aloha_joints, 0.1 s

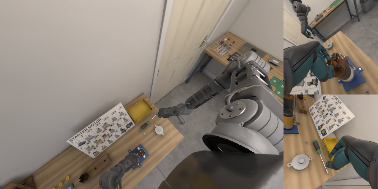R joints 17 78 -92 113 -49 -23 104, 220 -309 171, 0 0 -100, 84 55 0, 6, tips 15 31 125, 16 62 126, 6 44 74, -10 41 66. L joints -11 37 -47 114 -132 55 119, 191 58 192, 1 -2 -100, 17 99 -1, 6, tips 17 -32 106, 18 -61 108, 6 -45 63, -10 -43 55. Torso joints 744. Base. Camera 200 -46 1026, 28 -32 -90, -75 -66 0
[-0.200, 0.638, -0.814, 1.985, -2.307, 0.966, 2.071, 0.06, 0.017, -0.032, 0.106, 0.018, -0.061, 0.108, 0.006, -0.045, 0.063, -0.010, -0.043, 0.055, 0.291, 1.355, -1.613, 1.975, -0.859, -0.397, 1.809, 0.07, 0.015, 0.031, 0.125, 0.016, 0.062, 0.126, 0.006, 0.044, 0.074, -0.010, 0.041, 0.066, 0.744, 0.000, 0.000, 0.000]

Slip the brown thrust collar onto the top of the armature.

[-0.198, 0.633, -0.817, 1.969, -2.304, 0.957, 2.060, 0.00, 0.018, -0.037, 0.104, 0.019, -0.055, 0.105, 0.006, -0.044, 0.064, -0.010, -0.043, 0.056, 0.291, 1.355, -1.613, 1.975, -0.859, -0.397, 1.809, 0.07, 0.015, 0.031, 0.125, 0.016, 0.062, 0.126, 0.006, 0.044, 0.074, -0.010, 0.040, 0.065, 0.744, 0.000, 0.000, 0.000]
